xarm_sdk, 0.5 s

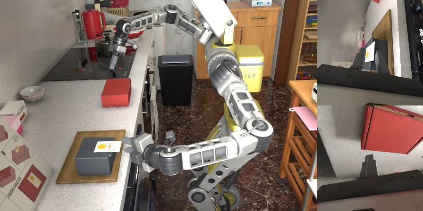R 577 -124 137, 35 22 -91, -53 85 0, 0. L 384 503 104, 73 -65 -21, -21 8 -98, 28. Base. Camera 174 1309 684, 11 -88 -47, -99 -10 -5
right.set_servo_cartesian([576.9, -124.3, 137.5, 180.0, 24.3, -148.0])
right.set_gripper_position(0)
left.set_servo_cartesian([383.9, 503.1, 104.3, -102.1, -4.4, -130.9])
left.set_gripper_position(216)
base.move(0.0, 0.0, 0.0)

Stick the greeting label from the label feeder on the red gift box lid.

right.set_servo_cartesian([577.1, -124.4, 137.4, 180.0, 24.3, -148.0])
right.set_gripper_position(4)
left.set_servo_cartesian([385.8, 520.1, 84.7, -100.3, -9.5, -130.3])
base.move(-0.1, 0.0, 0.0)
